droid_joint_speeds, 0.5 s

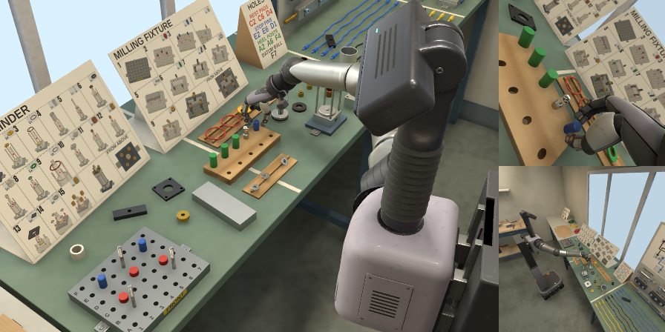R joints 122 78 34 58 -47 -41 -40, 481 -571 888, 0 0 -100, 100 0 0, 26, tips 12 20 104, 20 58 105, 5 59 106, -8 34 55. Torso joints 754. Base. Camera 54 645 1819, 26 -72 -65, -94 -34 -1

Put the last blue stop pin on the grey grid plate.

[-0.01, 0.00, 0.00, -0.01, 0.02, 0.00, -0.01, 0.80, 0.000, 0.010, 0.000, 0.000, -0.008, 0.000, 0.000, -0.012, 0.000, 0.000, 0.000, 0.000, 0.000, 0.000, 0.000, 0.000]
